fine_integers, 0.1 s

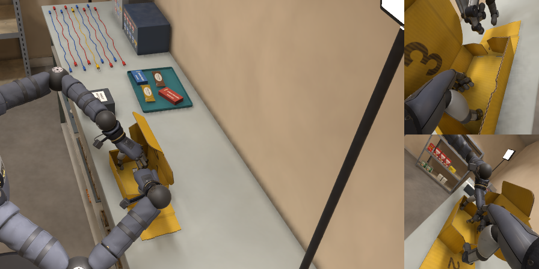R 546 -160 100, 7 40 -91, -4 92 40, 37, tips 15 11 112, 15 82 113, 6 44 75, -10 40 66, -21 39 60. L 559 -2 36, 0 0 -100, -76 64 0, 57, tips 15 -11 124, 21 -83 125, 4 -82 125, -12 -83 122, -28 -85 109. Base. Camera 215 -1194 1260, 36 68 -64, 92 -39 10
54636,-16033,9981,-388,30002,6228,3681,1520,1097,11217,1545,8179,11301,622,4378,7452,-969,4026,6610,-2130,3887,5959,55913,-227,3617,13250,-28477,-8,5663,1504,-1081,12415,2130,-8251,12502,403,-8237,12484,-1247,-8293,12190,-2751,-8487,10939,0,0,0

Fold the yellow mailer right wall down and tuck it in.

54056,-15961,8284,-781,29162,8438,3698,1563,1142,11239,1541,8183,11296,623,4380,7463,-970,4027,6623,-2111,3862,5987,55934,-238,1399,13268,-28486,31,5661,1492,-1107,12414,2135,-8267,12503,403,-8309,12509,-1247,-8286,12188,-2762,-8487,10938,2,0,1
